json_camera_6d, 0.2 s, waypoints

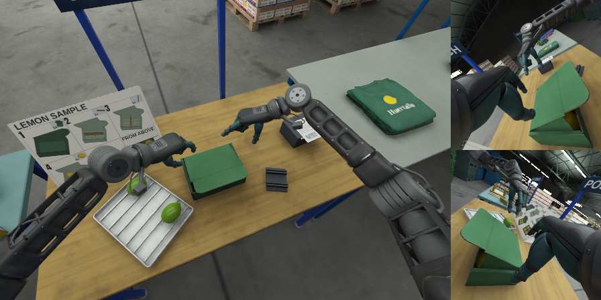R 49 -43 688, -36 61 70, -93 -21 -30, 70, tips 15 -11 123, 15 105 124, 6 43 74, -10 40 66. L -123 21 626, 27 29 92, -69 72 -2, 27, tips 15 -18 124, 16 -76 125, 6 -44 73, -10 -40 65. Camera 728, 0 -55 -83
{"right": {"position": [0.049, -0.043, 0.688], "rotation": [0.035, 0.762, -0.647, -0.932, -0.209, -0.296], "gripper": 0.070, "thumb": [0.015, -0.011, 0.123], "index": [0.015, 0.105, 0.124], "middle": [0.006, 0.043, 0.074], "ring": [-0.010, 0.040, 0.066]}, "left": {"position": [-0.123, 0.021, 0.626], "rotation": [0.671, 0.629, -0.392, -0.691, 0.722, -0.025], "gripper": 0.027, "thumb": [0.015, -0.018, 0.124], "index": [0.016, -0.076, 0.125], "middle": [0.006, -0.044, 0.073], "ring": [-0.010, -0.040, 0.065]}}

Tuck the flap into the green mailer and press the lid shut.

{"right": {"position": [0.064, -0.039, 0.703], "rotation": [-0.091, 0.613, -0.785, -0.900, -0.388, -0.200], "gripper": 0.072, "thumb": [0.015, -0.012, 0.123], "index": [0.015, 0.106, 0.124], "middle": [0.006, 0.043, 0.074], "ring": [-0.010, 0.040, 0.066]}, "left": {"position": [-0.074, 0.046, 0.610], "rotation": [0.834, 0.466, -0.296, -0.491, 0.871, -0.011], "gripper": 0.038, "thumb": [0.015, -0.011, 0.124], "index": [0.015, -0.083, 0.125], "middle": [0.006, -0.044, 0.075], "ring": [-0.010, -0.040, 0.066]}}
